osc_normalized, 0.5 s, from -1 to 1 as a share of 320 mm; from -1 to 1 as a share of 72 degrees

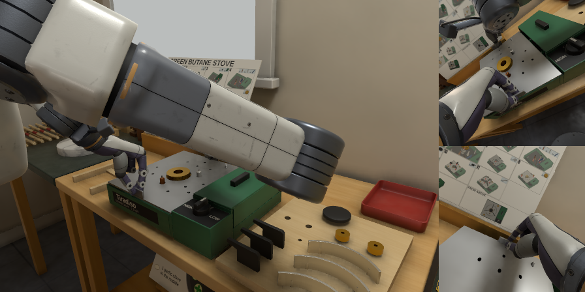R 611 -144 866, 36 20 -91, 92 -25 31, 0, tips 16 40 124, 17 53 125, 7 45 63, -10 42 56, -22 42 51. L 364 -70 864, -2 -9 -100, -96 27 0, 0, tips 15 -40 124, 24 -52 126, 7 -53 125, -10 -43 56, -22 -41 51. Base. Camera -119 -509 1186, 85 40 -34, 41 -91 -3

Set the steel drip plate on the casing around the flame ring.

[0.001, 0.001, -0.004, 0.000, 0.000, 0.000, 1.00, -0.008, -0.072, 0.044, -0.016, 0.069, 0.049, 0.000, 0.000, 0.000, 0.002, 0.005, -0.002, 0.000, 0.000, 0.000, 0.000, -0.001, -0.004, 0.000, 0.000, 0.000, 1.00, -0.012, 0.072, 0.044, 0.014, -0.045, 0.024, 0.005, -0.035, 0.023, 0.000, 0.000, 0.000, 0.000, 0.000, 0.000, 0.000, 0.000, 0.000]
